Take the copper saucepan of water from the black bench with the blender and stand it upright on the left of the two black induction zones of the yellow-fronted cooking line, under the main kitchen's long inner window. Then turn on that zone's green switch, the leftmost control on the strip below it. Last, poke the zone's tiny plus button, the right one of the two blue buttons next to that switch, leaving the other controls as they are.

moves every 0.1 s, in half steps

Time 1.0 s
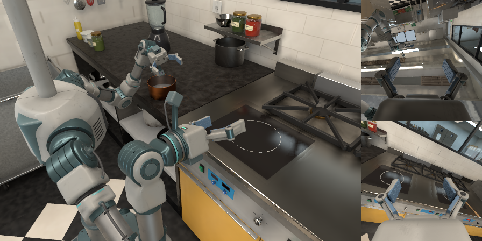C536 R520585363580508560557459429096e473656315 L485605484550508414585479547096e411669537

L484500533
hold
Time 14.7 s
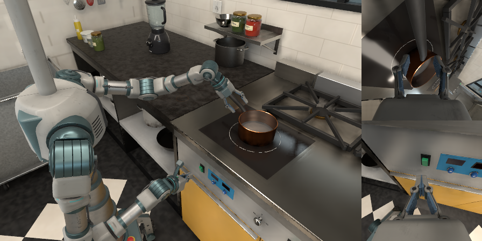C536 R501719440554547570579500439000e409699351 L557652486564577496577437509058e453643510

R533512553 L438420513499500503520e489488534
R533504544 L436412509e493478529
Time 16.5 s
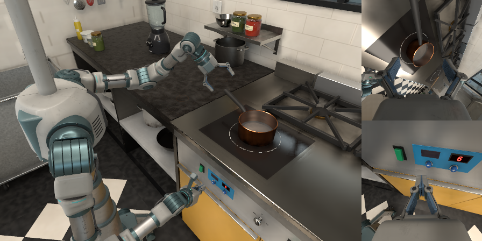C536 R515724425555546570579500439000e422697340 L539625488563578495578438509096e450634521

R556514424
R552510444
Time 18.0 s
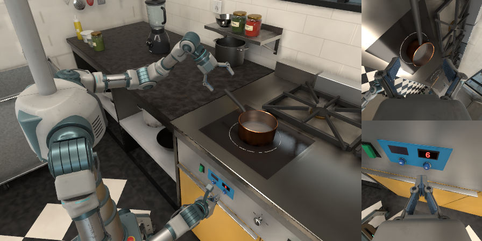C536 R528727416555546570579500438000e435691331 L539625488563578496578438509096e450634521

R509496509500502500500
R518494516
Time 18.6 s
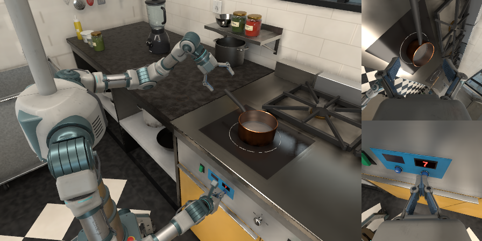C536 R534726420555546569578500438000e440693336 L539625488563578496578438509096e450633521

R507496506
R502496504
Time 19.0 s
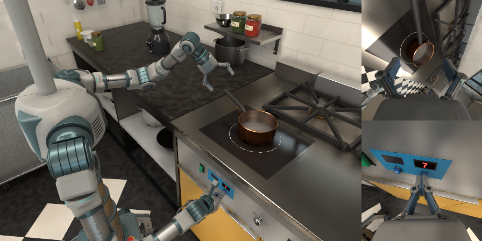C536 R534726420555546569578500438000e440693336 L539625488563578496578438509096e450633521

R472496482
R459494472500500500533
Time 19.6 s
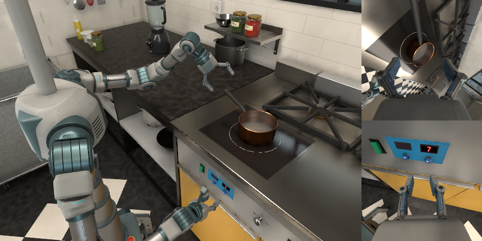C536 R521724410555547569578500437048e428689325 L539625488563578496578438509096e450634521

R463484475499500498540e474482470
R476488486499500498534e487488480
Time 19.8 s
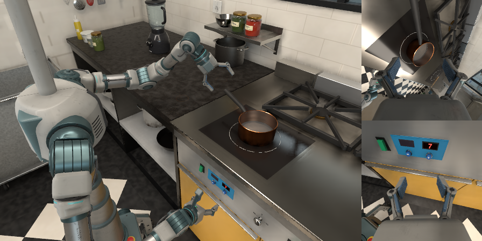C536 R517722407556547569578499437080e424687322 L539625488563578496578438509096e450633521

R489494494500500500500
hold
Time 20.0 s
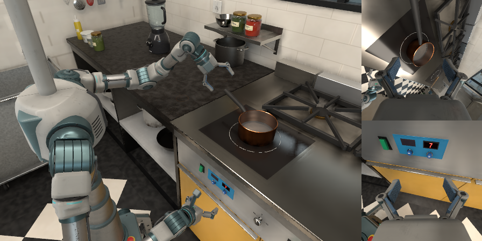C536 R516722406556547569578499437096e423687320 L539625488563578496578438509096e450634521

R498496501
hold
hold
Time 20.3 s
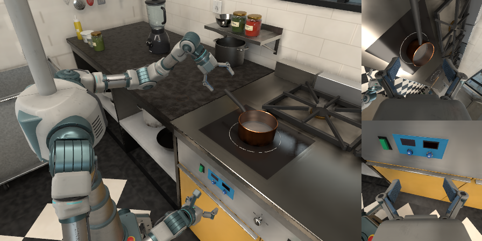C536 R516722406556547569578500437096e423687320 L539625488563578496578438509096e450634521

hold
hold
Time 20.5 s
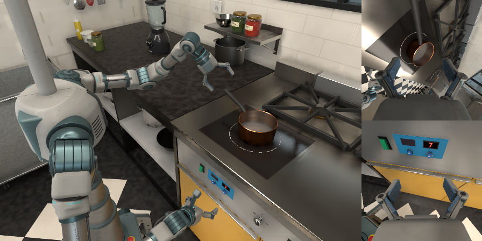C536 R516722406556547569578500437096e423687320 L539625488563578496578438509096e450634521

hold
hold
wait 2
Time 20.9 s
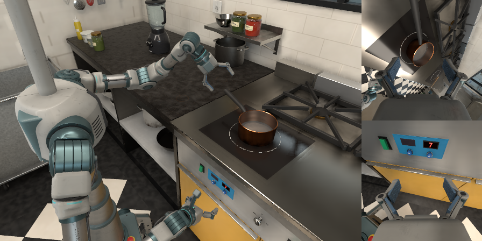C536 R516722406556547569578500437096e423687320 L539625488563578496578438509096e450634521

hold
hold
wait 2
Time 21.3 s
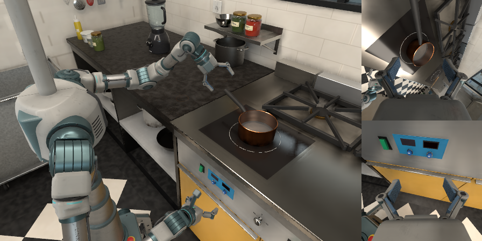C536 R516722406556547569578500437096e423687320 L539625488563578496578438509096e450634521

hold
hold
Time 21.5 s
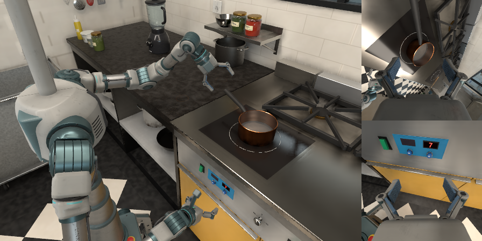C536 R516722406556547569578500437096e423687320 L539625488563578496578438509096e450634521

hold
hold
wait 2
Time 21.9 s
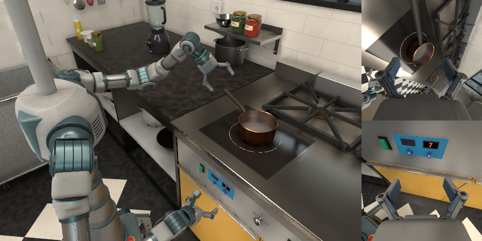C536 R516722406556547569578500437096e423687320 L539625488563578496578438509096e450634521

hold
hold
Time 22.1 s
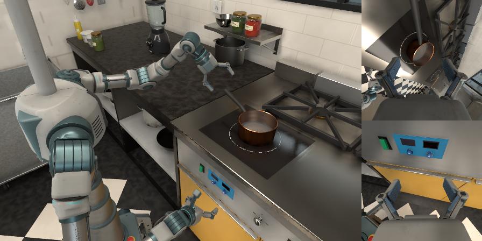C536 R516722406556547569578500437096e423687320 L539625488563578496578438509096e450634521

done
